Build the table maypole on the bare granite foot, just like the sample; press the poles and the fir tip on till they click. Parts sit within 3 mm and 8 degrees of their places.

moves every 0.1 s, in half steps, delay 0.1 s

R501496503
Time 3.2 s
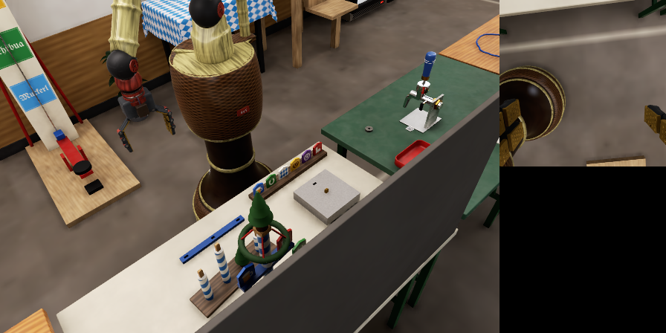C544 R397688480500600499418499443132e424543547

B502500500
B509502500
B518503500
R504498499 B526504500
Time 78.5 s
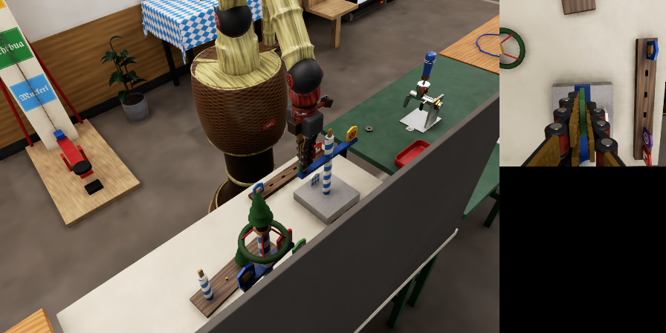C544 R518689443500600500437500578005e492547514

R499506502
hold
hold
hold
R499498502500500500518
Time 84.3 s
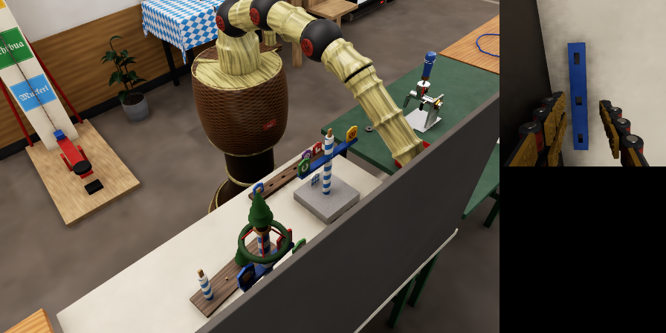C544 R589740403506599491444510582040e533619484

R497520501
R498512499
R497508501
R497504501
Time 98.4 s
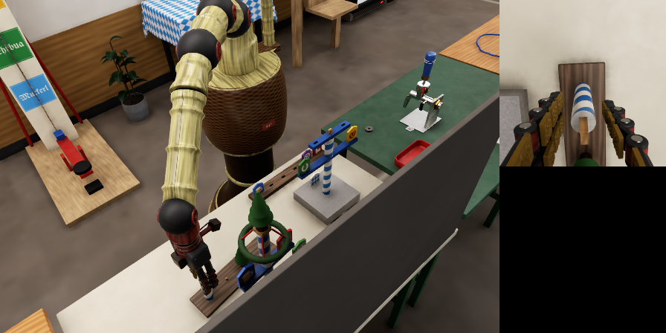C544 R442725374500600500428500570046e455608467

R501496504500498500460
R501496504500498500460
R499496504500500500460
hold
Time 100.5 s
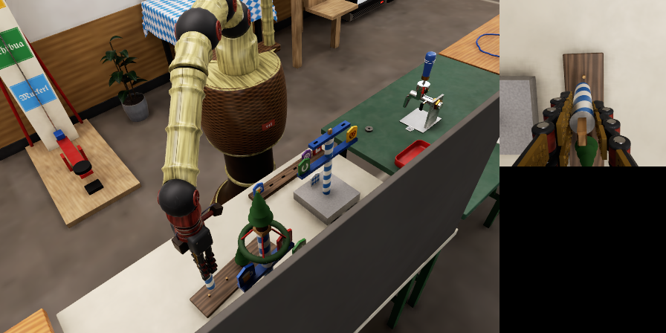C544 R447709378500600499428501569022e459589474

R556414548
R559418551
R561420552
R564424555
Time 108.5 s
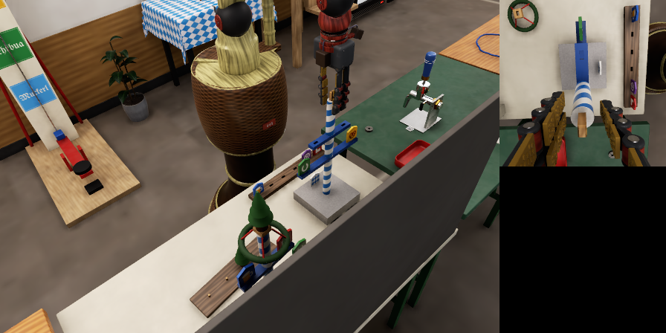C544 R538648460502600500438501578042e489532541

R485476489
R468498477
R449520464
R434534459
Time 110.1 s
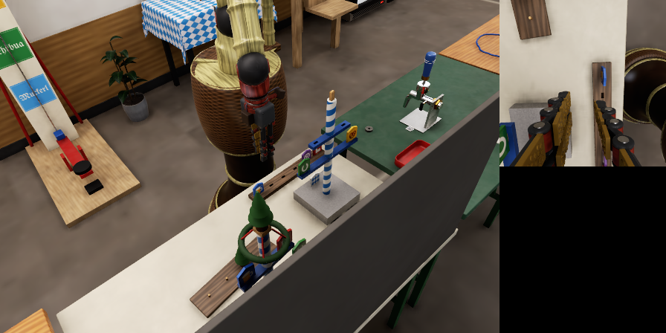C544 R486692460501600500436500577028e476542525

R469584542e496532456
R478582535e499538451
R485570525e502538456
R492554516e502534463
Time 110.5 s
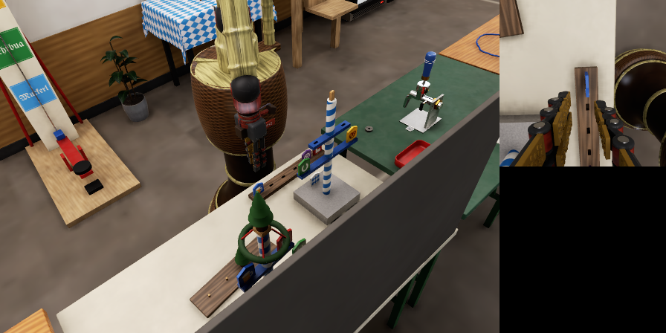C544 R480710467500600500436500577028e475549516

R497534509
R500522506
hold
R499500502
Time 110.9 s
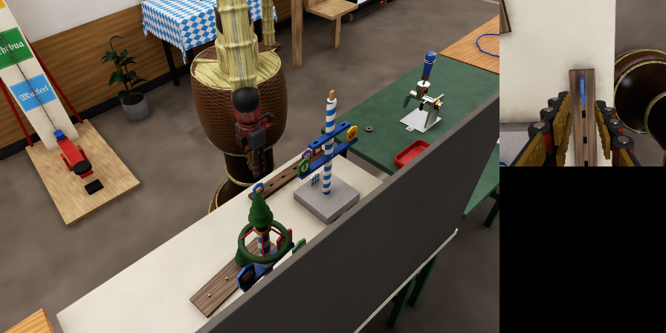C544 R480716468500600500436500577028e476553512

R499496502
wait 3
R501496503
hold
R501496503
hold
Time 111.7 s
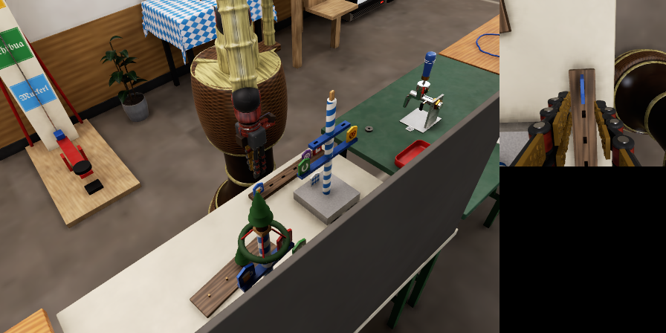C544 R480716468500600500436500577028e476553512

hold
R499506502
R499516502
R499534502
R499548502
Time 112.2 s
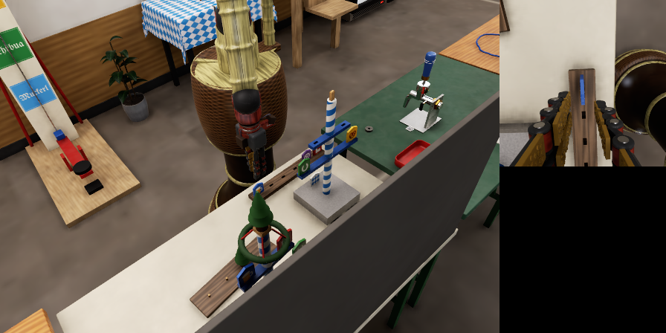C544 R480719468500600500436500577028e476556509

R499558504
R499556502
R501548504
R501536504
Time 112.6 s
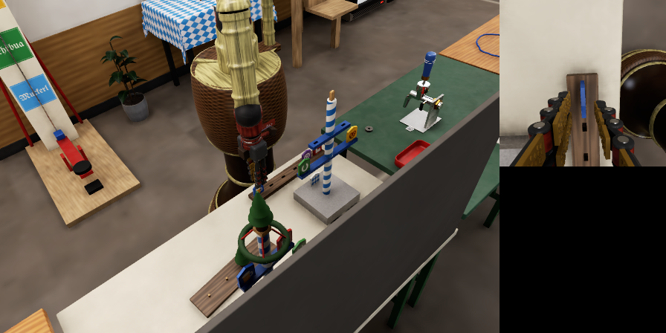C544 R480732468500600500436500577028e477565501

R499528504
R499524504
R499518502
R501512503
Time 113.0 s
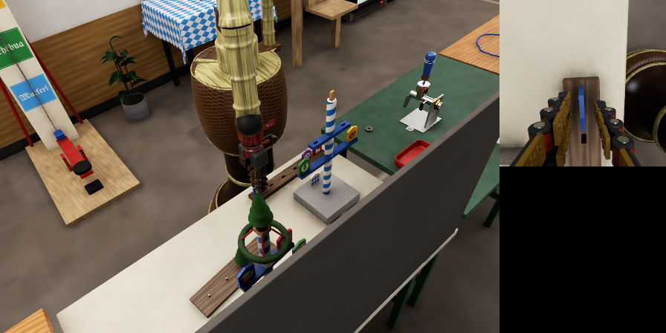C544 R480739468500600500436500577028e477570497

R501506503
hold
hold
R499496502500500500472
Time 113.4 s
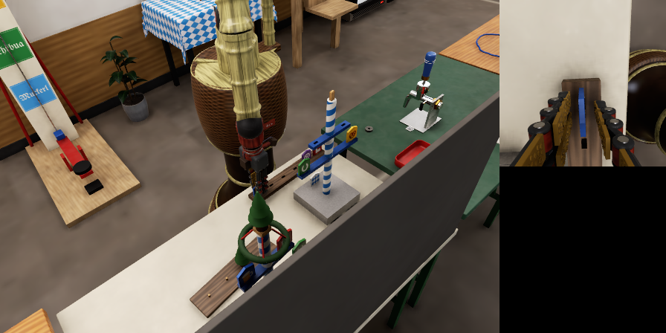C544 R480740468500600500436500577028e477571497

hold
hold
hold
hold
hold
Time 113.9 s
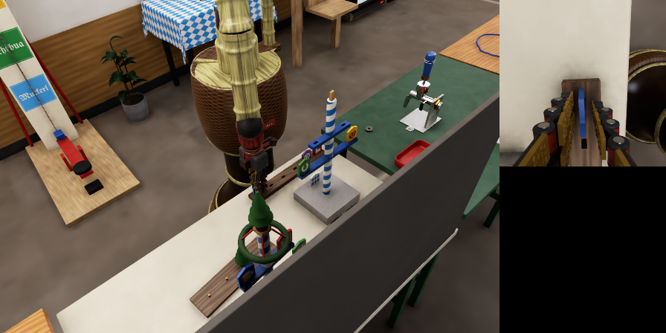C544 R480740468500600500436500577013e477571497

hold
hold
hold
hold
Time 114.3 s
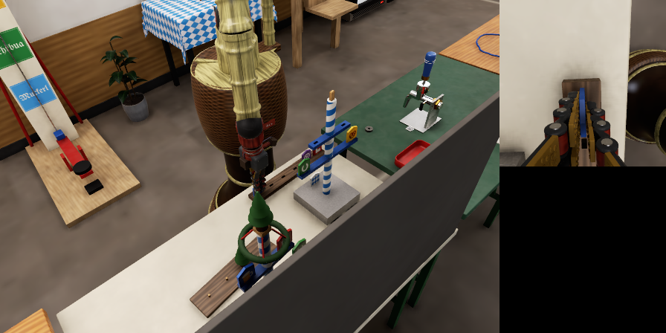C544 R480740468500600500436500577005e477571497

hold
hold
R501488503
R501478503
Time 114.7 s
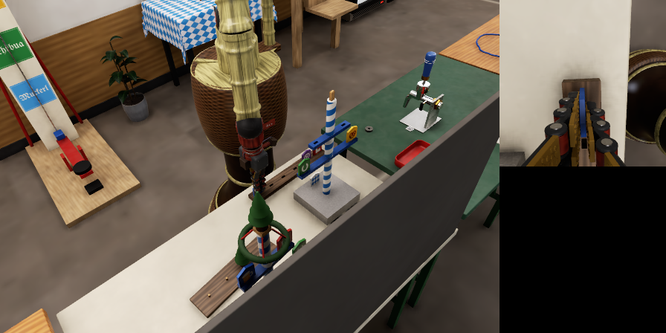C544 R480740468500600500436500577005e477571497

R501470503
R506464506
R516452514
R528442522
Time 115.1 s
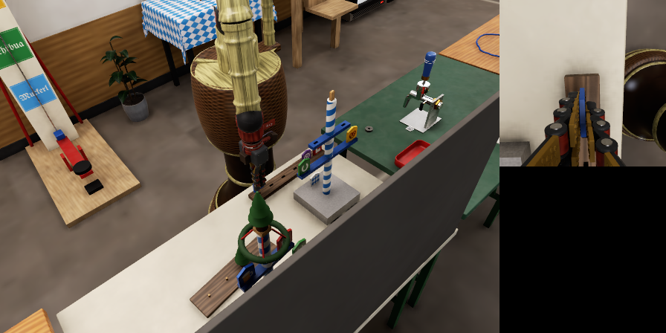C544 R482732469500600500436500577005e478564502

R542432531
R552424534
R558422534
R561422533
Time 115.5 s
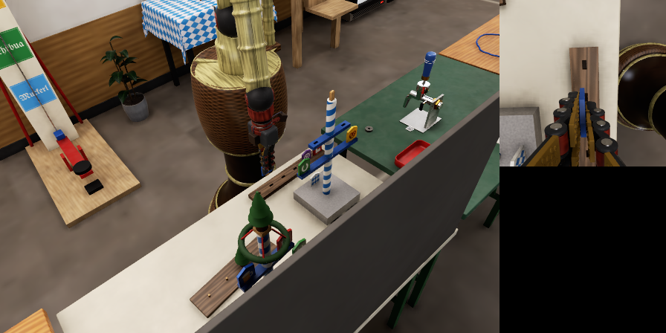C544 R492717476500600499436500577005e483552516

R561420531
R560420528
R563422525
R564422523503502499500
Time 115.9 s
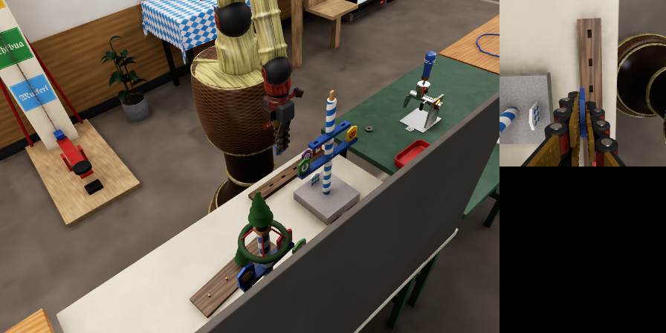C544 R506700482500600499436500577005e487541531

R566422518
R567424514
R568424510
R570424504
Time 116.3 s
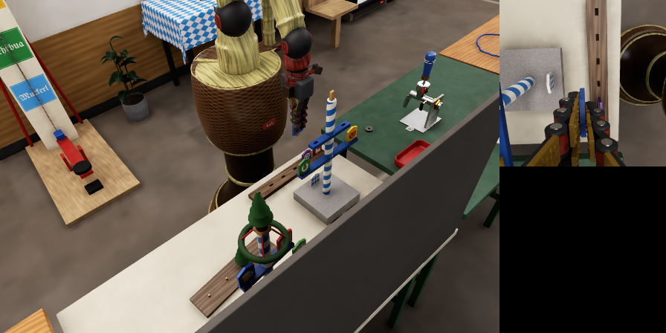C544 R521684485500600499437500578005e487534543

R573426495
R574428487
R575434472501502498500
R570442460
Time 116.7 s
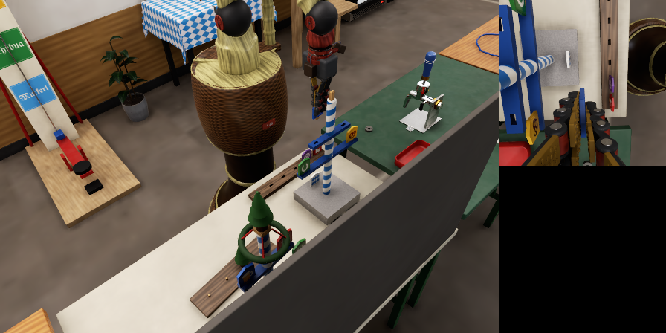C544 R539667481500600499438500578005e490532546

R562456447
R550468439
R535482440501500498500
R519494449
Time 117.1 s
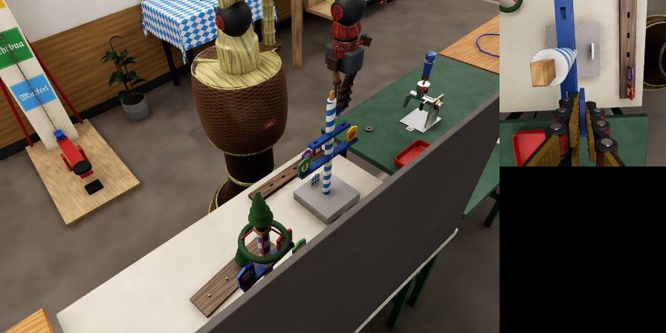C544 R550662468500600501438499578005e496534539

R507500466
R503498480
R499496491
hold
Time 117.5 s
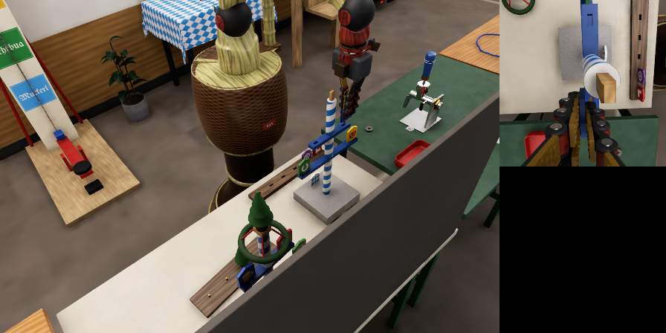C544 R551662464500600500438500578005e498536535

hold
hold
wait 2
R496498501
R494498500
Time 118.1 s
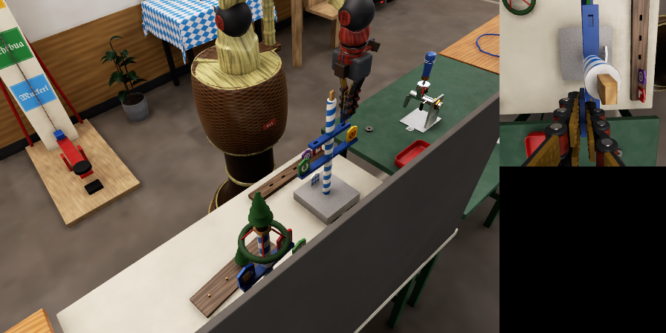C544 R550662464500600500438500578005e498536535

hold
hold
hold
R497498509
R497502520
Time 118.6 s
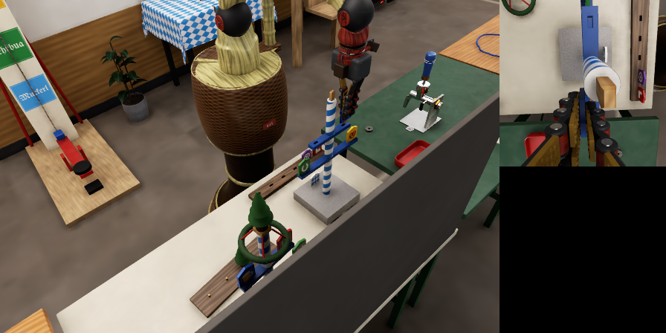C544 R550662465500600500438500578005e497536535

R496510524
R496514520500498500500
R496514511
R499512504
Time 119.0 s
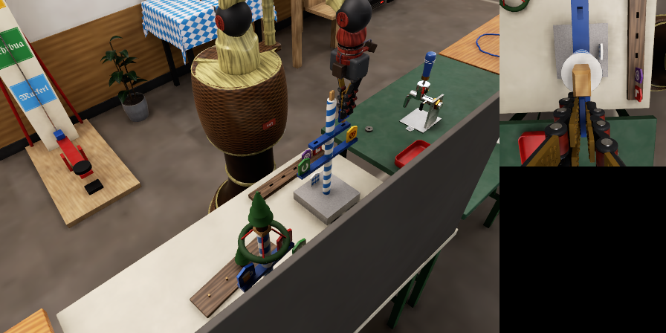C544 R550665469500600500437500578005e498536537

R498512499
R498510499
R496510501
R495508503
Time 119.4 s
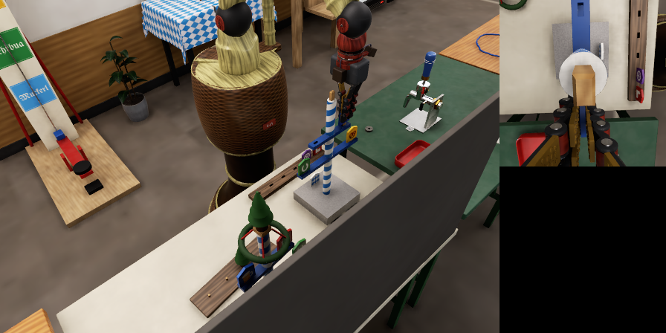C544 R550669469500600500437500578005e499537535

hold
R497498501
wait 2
R498498499500500500518
hold
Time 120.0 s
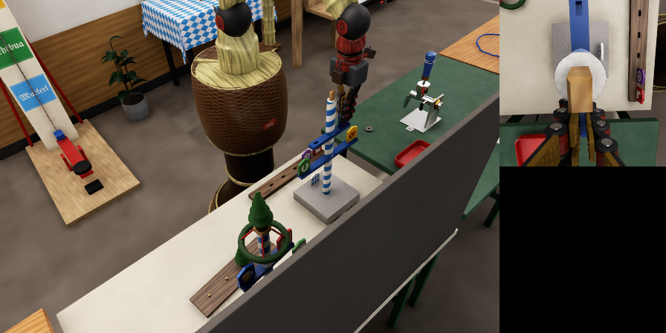C544 R550669469500600500437500578005e499537535

hold
hold
hold
hold
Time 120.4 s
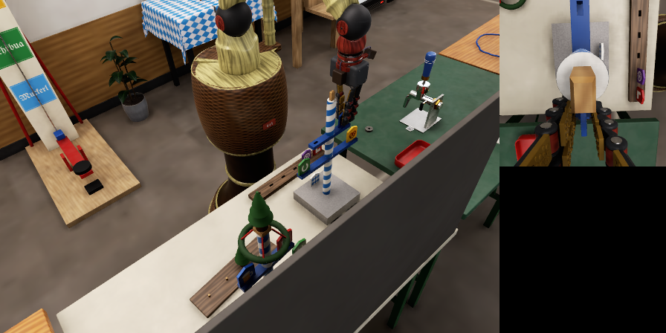C544 R550670469500600500437500578024e499537535

hold
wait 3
R496486501
R496472501498500499504
R496456505
